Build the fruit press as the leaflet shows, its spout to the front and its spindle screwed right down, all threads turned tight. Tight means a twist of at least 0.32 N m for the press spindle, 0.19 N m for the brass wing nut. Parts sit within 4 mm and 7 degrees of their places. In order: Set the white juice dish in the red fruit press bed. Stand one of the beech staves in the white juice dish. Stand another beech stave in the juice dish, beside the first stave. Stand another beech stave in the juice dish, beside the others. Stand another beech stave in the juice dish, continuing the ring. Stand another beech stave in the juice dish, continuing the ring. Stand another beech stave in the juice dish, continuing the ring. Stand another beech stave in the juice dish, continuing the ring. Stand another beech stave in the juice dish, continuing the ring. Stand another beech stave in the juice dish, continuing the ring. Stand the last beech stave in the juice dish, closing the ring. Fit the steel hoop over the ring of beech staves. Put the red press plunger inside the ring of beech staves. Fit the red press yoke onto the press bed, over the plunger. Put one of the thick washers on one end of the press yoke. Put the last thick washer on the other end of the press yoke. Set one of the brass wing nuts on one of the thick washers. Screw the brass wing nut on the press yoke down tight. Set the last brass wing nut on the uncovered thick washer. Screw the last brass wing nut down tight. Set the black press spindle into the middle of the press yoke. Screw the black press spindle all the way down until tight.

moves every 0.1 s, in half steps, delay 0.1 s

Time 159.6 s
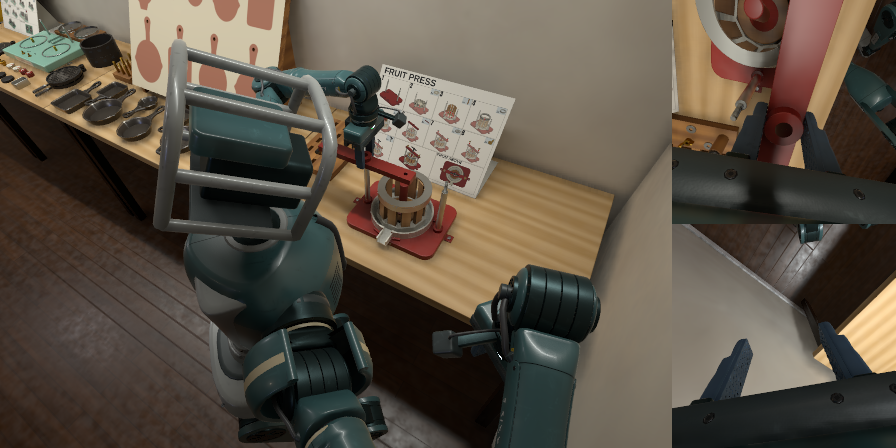C550 R541638292500600500471500596068e512611227 L503666437500600500445500417034e445633479

L520496500
L545496498
L562498497e553490497
L567498498500500498500
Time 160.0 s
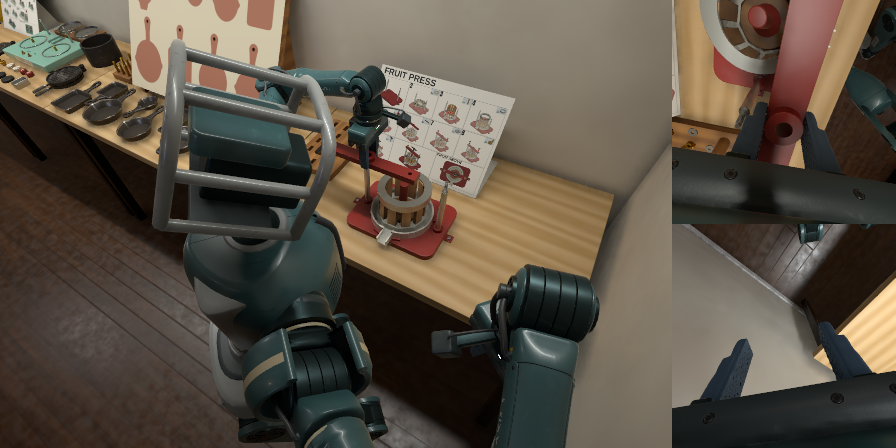C550 R541638292500600500471500596068e512611227 L509666437500600500445499417034e453633479

L567498498
L568498496
L560498496
L547496498
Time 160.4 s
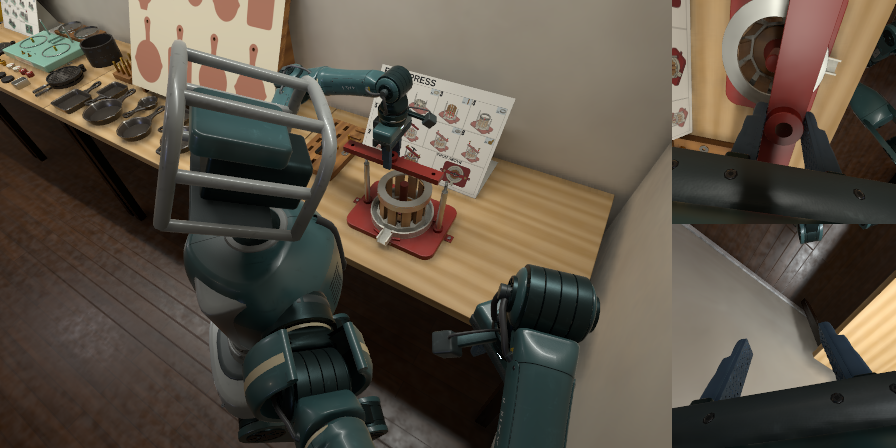C550 R541638292500600500471500596068e512611227 L525667436500600500445500417034e464632477

L527498499
L510500500
L500502500498500500500
L498502500
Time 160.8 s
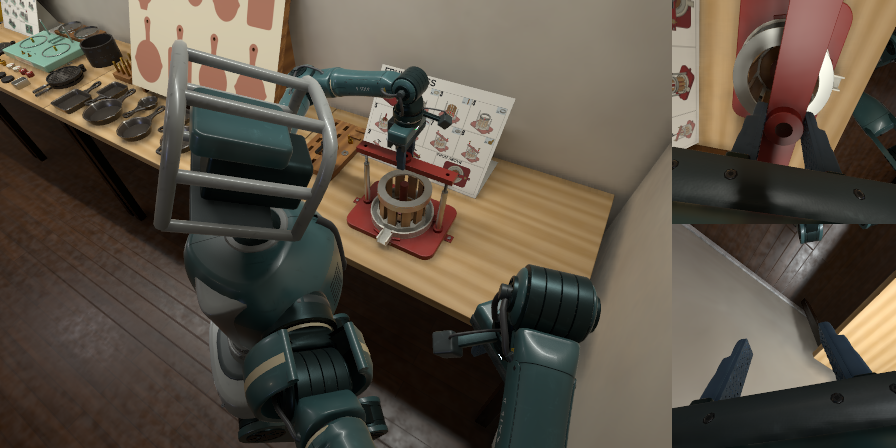C550 R541638292500600500471500596068e512611227 L529669436500600499445500417034e467632476

L498502498
L498504498
L500506500
L500510500
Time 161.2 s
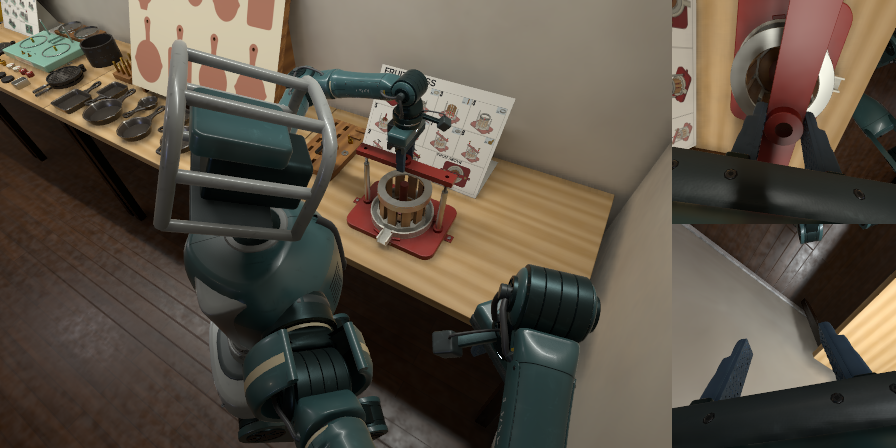C550 R541638292500600500471500596068e512611227 L529671436501600499445499417034e467633476

L498512500
L498514500
L498518500
L498520500
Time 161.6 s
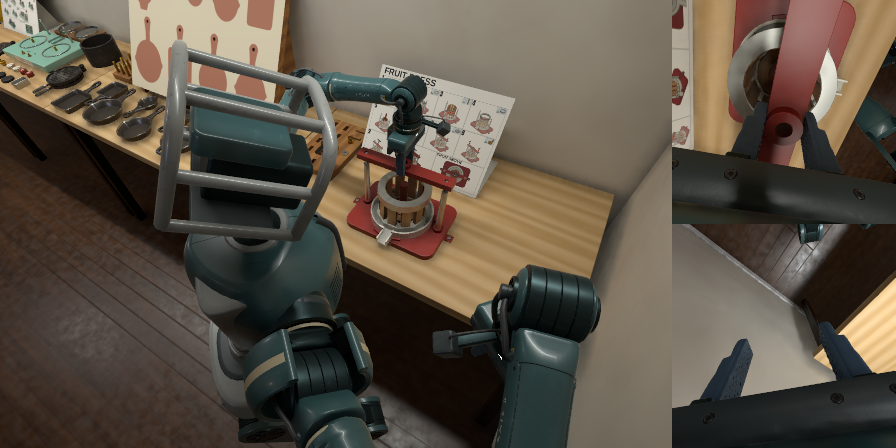C550 R541638292500600500471500596068e512611227 L529675436501600499445499417034e466635476

L498522500
L498518500
L498510500
hold
